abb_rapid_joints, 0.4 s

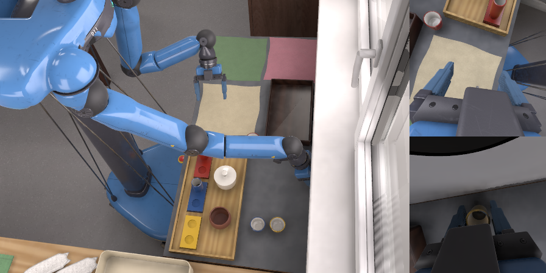R joints -7 38 45 -3 -61 9, 722 -144 30, 37 0 -93, -1 -100 0, 49. L joints 11 -19 131 38 -110 -80, 319 131 125, 7 -57 -82, -99 -12 0, 94. Torso joints 641. Base. Camera 649 -856 1479, -20 50 -84, 98 16 -14
T_ROB_R: MoveAbsJ [-7.3,38.1,44.9,-3.3,-61.2,8.8], vmax, fine, tool0;
T_ROB_R: g_MoveTo 48.9;
T_ROB_L: MoveAbsJ [10.8,-18.6,131.2,37.8,-110.5,-79.7], vmax, fine, tool0;
T_ROB_L: g_MoveTo 94.0;
Set_torso [641.4];
Set_base [0.0,0.0,0.0];

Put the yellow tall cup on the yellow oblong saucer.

T_ROB_R: MoveAbsJ [-7.3,37.8,45.5,-3.3,-61.5,8.8], vmax, fine, tool0;
T_ROB_R: g_MoveTo 42.9;
Set_base [0.0,0.1,0.0];
